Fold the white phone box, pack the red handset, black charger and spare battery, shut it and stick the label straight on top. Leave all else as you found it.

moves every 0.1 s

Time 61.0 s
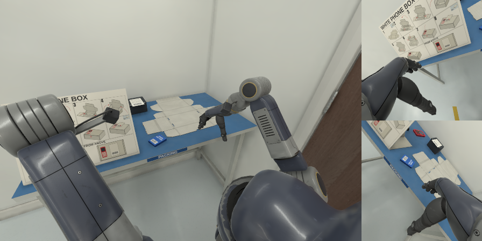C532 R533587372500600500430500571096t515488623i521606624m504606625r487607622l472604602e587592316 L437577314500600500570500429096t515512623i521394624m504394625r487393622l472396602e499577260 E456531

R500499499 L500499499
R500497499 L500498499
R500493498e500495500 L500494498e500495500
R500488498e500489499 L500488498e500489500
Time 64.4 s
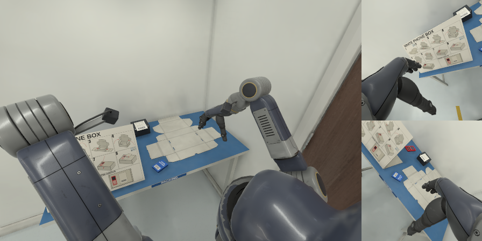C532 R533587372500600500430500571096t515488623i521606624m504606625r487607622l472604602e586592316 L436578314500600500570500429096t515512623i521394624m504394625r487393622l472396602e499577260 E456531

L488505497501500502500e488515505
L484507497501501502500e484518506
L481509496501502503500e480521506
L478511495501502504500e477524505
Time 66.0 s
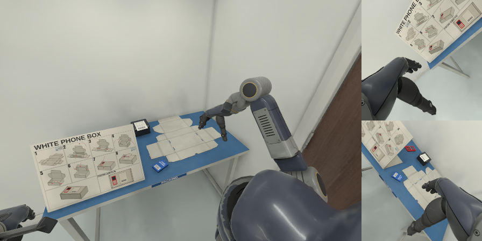C532 R533587372500600500430500571096t515488623i521606624m504606625r487607622l472604602e587592316 L399614291477597492545504411096t515512623i521394624m504394625r487393622l472396602e450629238 E456531

L479533457500496501500e494523452
L485531457500496500500e500519452
L491528457501497498500e505515452
L496526458502497497500e511511454
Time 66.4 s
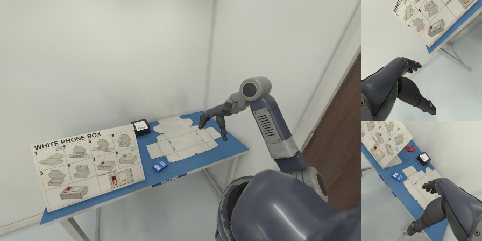C532 R533587372500600500430500571096t515488623i521606624m504606625r487607622l472604602e587592316 L391628273477597491550504413096t515512623i521394624m504394625r487393622l472396602e450638217 E456531

L501523460502496497500e516508456
L506520462502496497500e519504460
L509517465502497496500e523501464
L512515469503497495500e524498469
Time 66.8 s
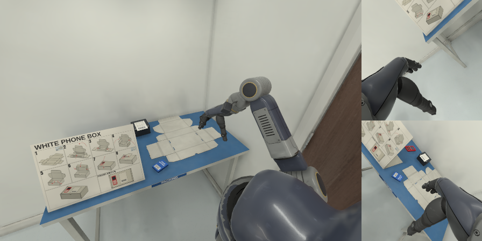C531 R533587373500600500430500571096t515488623i521606624m504606625r487607622l472604602e587592316 L393639254483598494555504416096t515512623i521394624m504394625r487393622l472396602e459640199 E456531

L514512472503496495500e525497473
L515509476503496495500e525495478
L515506480504497495500e525493482
L514505483504497496500e523493485
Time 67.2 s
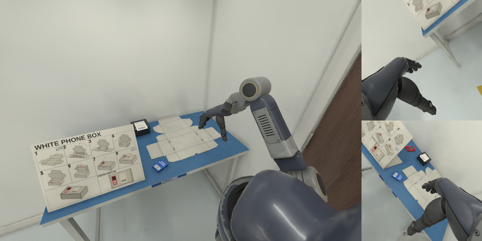C531 R533587373500600500430500571096t515488623i521606624m504606625r487607622l472604602e587592316 L400643244490600498560504420096t515512623i521394624m504394625r487393622l472396602e470638188 E456531

L513503486503497496500e521494488
L512502489503497496500e518494492
L509501491503498497500
L507500493502498498500
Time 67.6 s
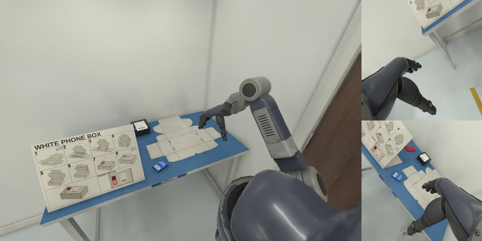C531 R533587373500600500430500571096t515488623i521606624m504606625r487607622l472604602e587592316 L406644240495600503563505423096t515512623i521394624m504394625r487393622l472396602e478635184 E456531

L505500495
hold
hold
L500500499
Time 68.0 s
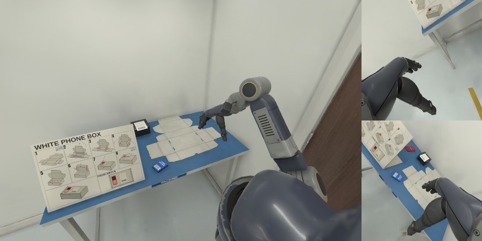C531 R533587373500600500430500571096t515488623i521606624m504606625r487607622l472604602e587592316 L407644239496600503564505423096t515512623i521394624m504394625r487393622l472396602e480634183 E456531

L500500499501500499500
hold
R497501499 L500500498500500500500
R493505500501499501500
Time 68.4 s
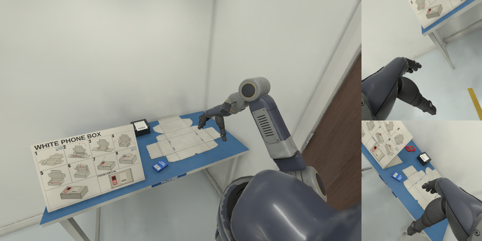C531 R532588373500600500430500571096t515488623i521606624m504606625r487607622l472604602e586592316 L407644239497600504564505423096t515512623i521394624m504394625r487393622l472396602e480634183 E456531

R487510502e490512504
R480514503501498501500e484518507
R473519503501497502500e480523507
R467523502502496502500e476527506
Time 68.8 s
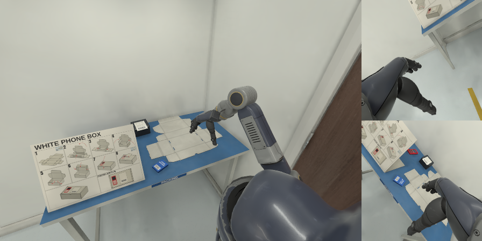C531 R523595375497600501427497568096t515488623i521606624m504606625r487607622l472604602e580599319 L407644239497600504564505423096t515512623i521394624m504394625r487393622l472396602e481634183 E456531

R461526500502496502500e471530504
R456529497502496503500e467533501
R452531492502496503500e464535497
R449533487502495502500e461535492
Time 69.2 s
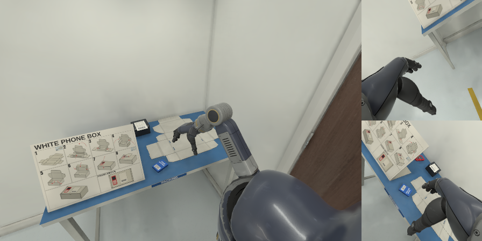C531 R503609373493600503423493563096t515488623i521606624m504606625r487607622l472604602e566613319 L407644239497600504564505423096t515512623i521394624m504394625r487393622l472396602e480634183 E456531

R448533481502495502500e460534486
R448533475502495502500e460533480
R449531470501495502500e462531475
R452530466501494502500e465527470
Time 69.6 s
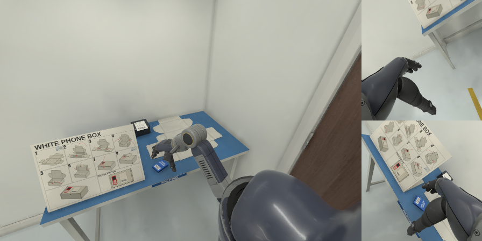C531 R480624362490599504418489557096t515488623i521606624m504606625r487607622l472604602e549628311 L407644239497600504564505423096t515512623i521394624m504394625r487393622l472396602e481634183 E456531

R457528462501495501500e470524466
R463525459501495501500e475520464
R468522458501495500500e480516463
R474520460500496500500e485512464
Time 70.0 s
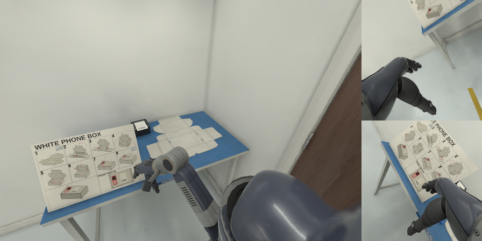C531 R466633347489599505415489551096t515488623i521606624m504606625r487607622l472604602e538637295 L407644239497600504564505423096t515512623i521394624m504394625r487393622l472396602e481634183 E456531

R480517463500496500500e490509467
R485514466500497499500e493506470
R489510471501497499500
R493508477
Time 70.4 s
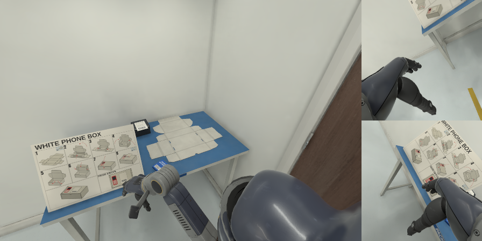C531 R458641331490599505412489546096t515488623i521606624m504606625r487607622l472604602e535640282 L407644239497600504564505423096t515512623i521394624m504394625r487393622l472396602e481634183 E456531

R496506483500498500500
R498503489
hold
hold
hold
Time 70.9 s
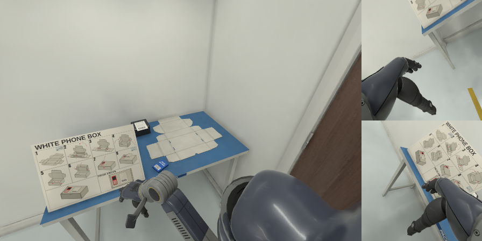C531 R457642327490599505411489545096t515488623i521606624m504606625r487607622l472604602e535640278 L407644239497600504564505423096t515512623i521394624m504394625r487393622l472396602e481634183 E456531

hold
hold
hold
R501499499
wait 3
B502497498
B505489494
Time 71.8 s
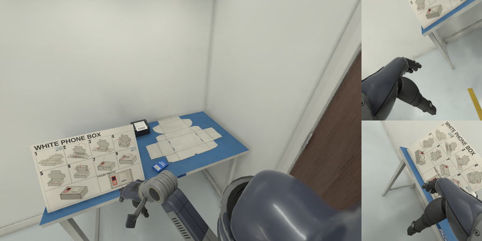C531 R457642328490599505411489545096t515488623i521606624m504606625r487607622l472604602e535640278 L407645240497600504564505423096t515512623i521394624m504394625r487393622l472396602e481634183 E456531

B509480488
R503501503500500500500 L502499503 B513471483
B516462479
B519455475
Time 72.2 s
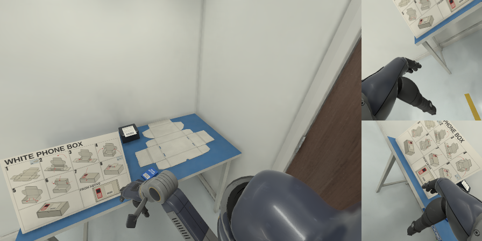C531 R458642328491599505411489545096t515488623i521606624m504606625r487607622l472604602e534640276 L408645240497600504564505423096t515512623i521394624m504394625r487393622l472396602e481634181 E456531

B522450471
B524445468
B525441466
B526438465
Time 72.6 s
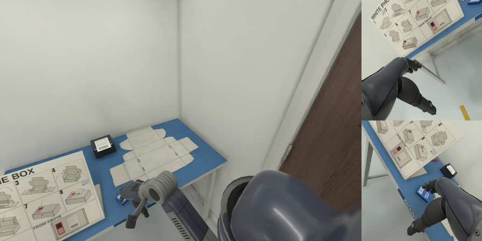C531 R457642328491599505411490545096t515488623i521606624m504606625r487607622l472604602e533640275 L407645239497600504564505423096t515512623i521394624m504394625r487393622l472396602e481634180 E456531

B526437464
B526438464
B525441465
B524444468
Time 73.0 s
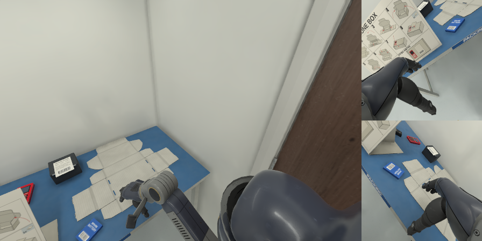C532 R457642327491599505411489545096t515488623i521606624m504606625r487607622l472604602e533640274 L407644239497600504564505423096t515512623i521394624m504394625r487393622l472396602e480634179 E456531

B522448471
B520454474
B517461477
B514469481
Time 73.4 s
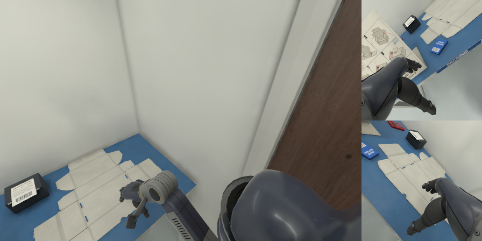C532 R457642327490599505411489545096t515488623i521606624m504606625r487607622l472604602e533640275 L407644239497600504564505423096t515512623i521394624m504394625r487393622l472396602e480634180 E456531

B511477487
B507486492
hold
hold
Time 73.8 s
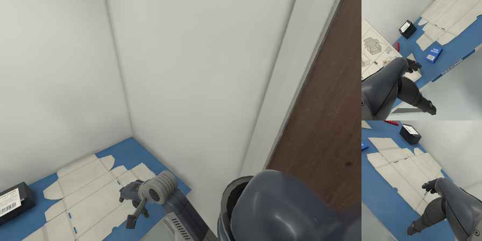C532 R457642327490599504411489545096t515488623i521606624m504606625r487607622l472604602e534640276 L407644238497600504564505423096t515512623i521394624m504394625r487393622l472396602e481634182 E456531

B500500500
E510505
E534518
E567536
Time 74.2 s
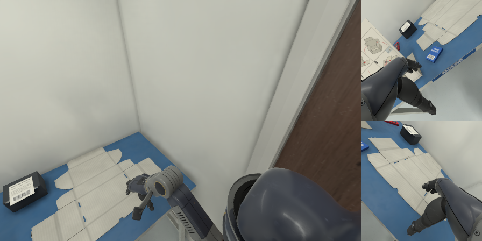C534 R465641331491599506415489552096t515488623i521606624m504606625r487607622l472604602e538639275 L408644247497600504558505419096t515512623i521394624m504394625r487393622l472396602e477633185 E460534

E598552
E617562
E621564
E607557
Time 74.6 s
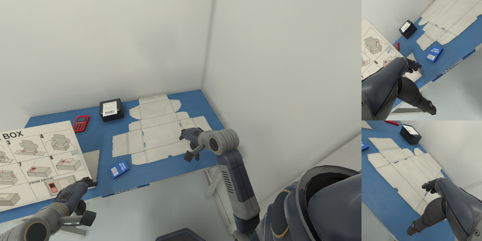C549 R518636339495599509450489586096t515488623i521606624m504606625r487607622l472604602e556634256 L428638292499600505513505401096t515512623i521394624m504394625r487393622l472396602e460628205 E488549

E577541
hold
hold
hold
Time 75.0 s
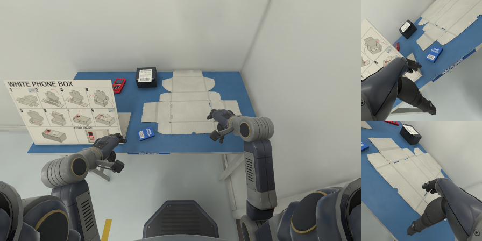C555 R538634336497599510468489594096t515488623i521606624m504606625r487607622l472604602e560632246 L441637307500600505493505400096t515512623i521394624m504394625r487393622l472396602e455626216 E500555

hold
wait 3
Rt504502501i500502499
Rt531521502i501510496m500507499r500502499
Rt555551491i503526485m500518496r499512496l498504498
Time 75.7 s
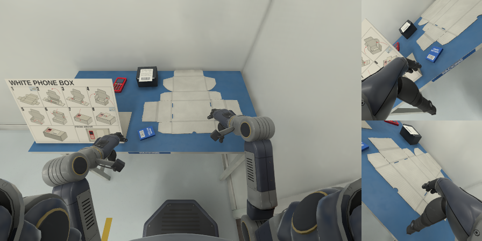C555 R539634336497599510468489594096t523492624i521607624m504608625r487607621l472604602e560632246 L442636307500600505492505400096t515512623i521394624m504394625r487393622l472396602e455626216 E500555

Rt555579471i505533477m500532489r497520491l494509493
Rt522590454i505528477m500537480r496532480l490515487
Rt491570459m501524485r496525482l490516485
Rt479539477m501511491l493511488
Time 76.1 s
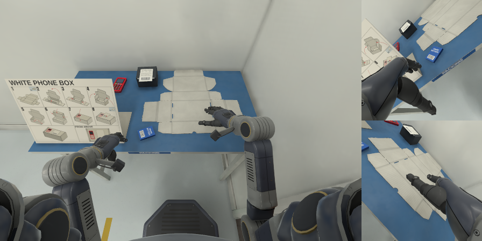C555 R539634336497599510468489594040t574588583i526638603m504647608r484638604l464616593e560632246 L442636307500600505492505400096t515512623i521394624m504394625r487393622l472396602e455626216 E500555

Rm500506494r499507493
Rt490506498i500504495m500505495l499502497
R506502507498499499500 L498502500500499500500t500498500i500501500m500501500r500503500l500502501
R520506524493498498500 L493507501500497500500t500490503i500505502m500503501
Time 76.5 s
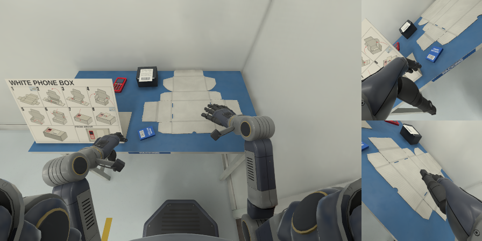C555 R540634337497600509468491594029t557603575i526640601m504653602r483645598l460623585e562632248 L441637308500600505493505400096t515512623i521395624m504394625r487394622l472396602e455626216 E500555

R531508537490498496500 L489511502500496500500t500495501i500505501m500505500r500505500l500503502
R535508541489498496500t501500499 L488512503500496500500t500496501m500501500
R534508541489498496500 L488511503500496500500t500489502i500506502m500501500r500505500l500504502
R534508540490498496500t500500499 L487511502501496500500t500499500i500502500m500502500r500502500l500501500
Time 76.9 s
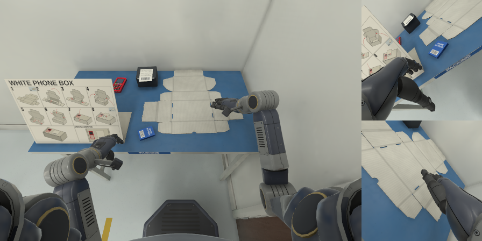C555 R554638354503600492464509593028t556604574i526641601m504653602r483645597l460623585e578624270 L436642309500600505499505400091t515504625i521400626m504397626r488399622l472399604e456626215 E500555

R533508539490498496500t499500500 L487512502501496500500t500499500i500504500m500504500r500505500l500502501
R534509540490498495500 L488512503500496500500t500503499i500499499m500504500r500504500l500499500
R533509540491497495500 L490512505500496500500t500501499i500502498m500504500r500505500l500505502
R531509538491497496500 L492512508500496500500m500504500l500501501
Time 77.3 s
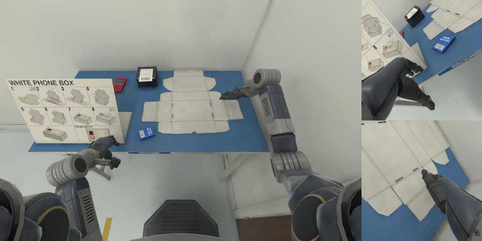C555 R569642371511596476462526589028t555604574i526641601m504653602r483645597l460623585e585610289 L431647311500600505505505400085t515503625i521405627m504401626r488404622l472401605e457626216 E500555

R527507532492498497500 L494511511500497500500m500504500l500504502
R515504518 L496511516500497501500t500499499m500504500
R504501504500500498500 L498510520501496501500t500498500i500501500m500501500
L499505520501495500500t500490501i500505501m500502500
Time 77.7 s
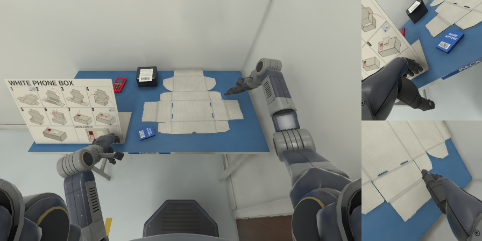C555 R577644380513594468461535586028t555604574i526641601m504653602r483645597l460623585e585600299 L429652316499600505509505401081t515502624i521407625m504406626r488406622l472405607e455628220 E500555

L498501519500494500500t500498500i500499500m500501500
R500501499 L497500519500493500500t500495500i500502500m500501499
L497500519500493500500t500503499i500497499m500499499
L497500519500493500500m500498500
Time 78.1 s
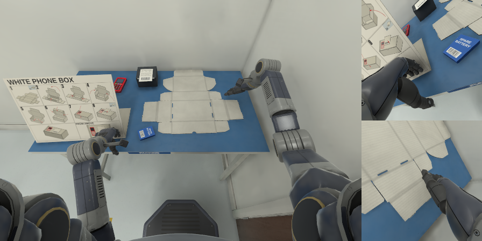C555 R577644380514594469462534586028t555604574i526641601m504653602r483645597l460623585e585600299 L428653325499600505519505402073t515497625i521409626m504409625r488406622l472405607e453630229 E500555

L497499519500493500500
L497499519500493500500m499497500
L497500519501493500500m499497500
L497500519501493500500
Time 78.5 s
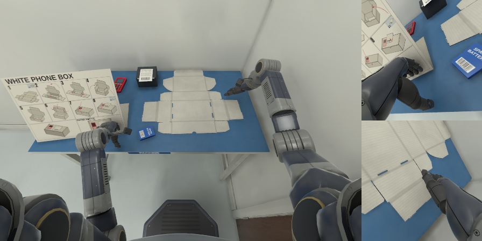C555 R577644380514594469462534586028t555604574i526641600m504653602r483645597l460623585e585600299 L427653334499600505530505405077t515500624i521408625m504407625r488406622l472405607e451632237 E500555

L497499519500493500500
L497499518500493500500
L497500516500494500500
L498500509
